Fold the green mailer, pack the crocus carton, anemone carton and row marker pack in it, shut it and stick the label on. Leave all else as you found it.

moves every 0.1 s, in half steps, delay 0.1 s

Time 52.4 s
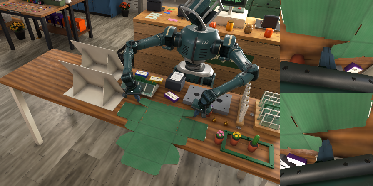C538 R499735528535593507412530537000e487669597 L587735492480593530412469536000e663667508

R533468488486500475500 L469470515510498526500
R529474487489500480500 L472474511507498519500
R529476487493500484500 L474476510503498515500
R531482487 L470482511503500509500
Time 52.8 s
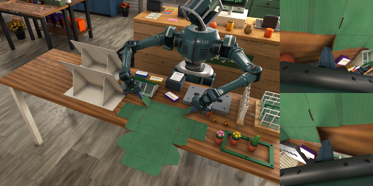C538 R505729526551586499419548533000e485670600 L581729494464587535418453533000e667669509

R533488488e504488489 L467490514502500502500
R537494486505500509500 L463494516498500489500
R541500485511498520500 L458498517492500478500
R542508483514498527500 L458506517491502472500
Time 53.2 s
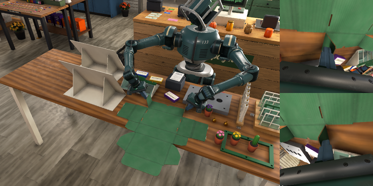C538 R512726523548588500418545534000e486668598 L574726497466588534417455533000e662668508

R539514485513498529500 L461514515491502472500
R537522486512500526500 L465522514490500474500
R533530488510500522500 L469528513492500476500
R522534490507500516500 L476532508493500482500
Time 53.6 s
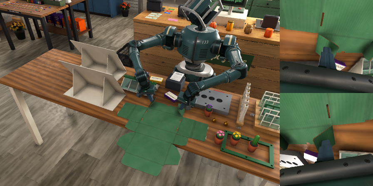C538 R521731519528596510410522537000e494664586 L565731501487595527410477537000e642665511

R515534495506500509500 L485534505496500489500e461502511
R509530497505500509500 L491530505497500491500e474504510
R502518500505500509500 L498518502497500491500
R485480505505500509500 L513480494495500491500
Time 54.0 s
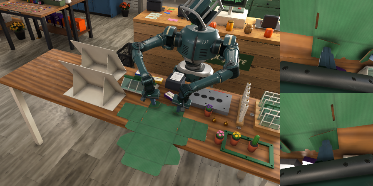C538 R524736518522597513409515537000e496666582 L563736502494597525408485537000e635665512

R472446511503500507500 L526446488495500493500
R478454508501500504500 L522452492
R493484503 L509482497500500498500
hold
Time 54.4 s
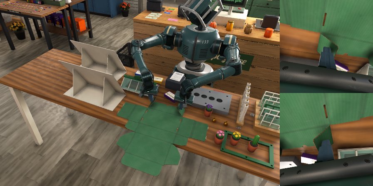C538 R519729520517597515408510538000e496662583 L567729500498597522408489537000e637661512

hold
hold
R485468491489498506500 L511468486487502504500
R467438480476498512500 L522440465474502508500
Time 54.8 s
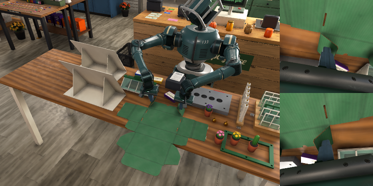C538 R519728519517597515408510537000e496661583 L567728500498598522408490538000e637660512

R444442462471502515500 L524442435470500509500
R427468444471504517500 L520468410470498509500
R417492430471504517500 L513488391468496509500
R417502430471504517500 L512500388466496508500
